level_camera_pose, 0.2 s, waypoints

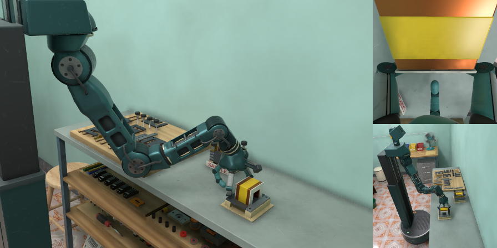R 180 638 1039, 0 100 0, -96 0 -29, 41, tips 0 -29 136, 25 14 136, -25 15 136. Base. Camera 665, 2 36 93, 100 -5 0
R545659510500600500404500471041t500500500i500500500m500500500 B500500500

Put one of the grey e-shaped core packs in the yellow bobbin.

R544659510500600500404500471043t500499501i500501500
